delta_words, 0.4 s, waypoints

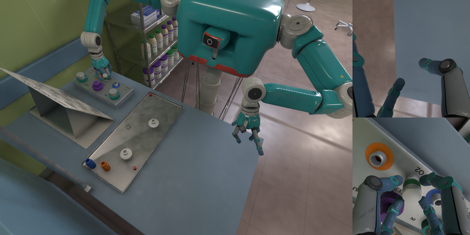R -386 650 763, 1 100 -1, 80 -1 -60, 39, tips 0 -26 123, 26 0 123, 0 26 123, -26 0 123. L 297 585 328, 12 92 -37, -97 4 -23, 36, tips 0 25 124, 96 0 108, 0 -24 123, -96 0 108. Base. Camera 1578, 3 81 59, 100 -3 0

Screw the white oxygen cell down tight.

R right 0 ccw 51 tipleft 1 open 1t500500500i500500500m500499500r500500500 L right 0 open 1i499500500m500499500 B500500500
